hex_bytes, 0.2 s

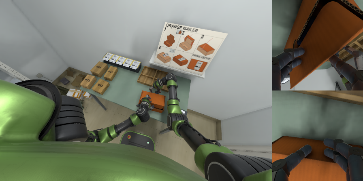R 178 794 448, -16 99 -7, 98 15 -11, 24, tips 0 -21 146, 12 21 147, -12 20 147. L 128 742 320, 44 80 41, -22 -35 91, 52, tips 0 32 145, 12 -34 146, -12 -40 146. Base. Camera 1680, 0 86 51, 100 0 0

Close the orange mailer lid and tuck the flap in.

800800800800800800D3880080080080080080080080080081A7E17F685081E7B7B5180081B8098008008008007D6805800800800
